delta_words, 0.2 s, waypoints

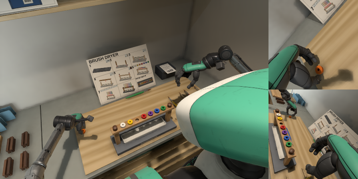R 220 513 599, -22 97 -11, -92 -17 34, 33, tips 15 23 124, 24 71 125, 6 71 125, -10 40 66, -21 39 60. L -320 713 502, -1 100 0, 18 0 -98, 34, tips 15 -22 125, 24 -72 125, 7 -71 125, -10 -40 66, -21 -39 59. Base. Camera 763, -3 66 75, 100 5 0

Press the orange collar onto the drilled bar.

R right 0 cw 1 close 1t500500501i500500500m500499500r500500500l500500500 L right 1 down 16 away 1 open 1t499501500i500500500m500499500r500500500l500500500 B500500500
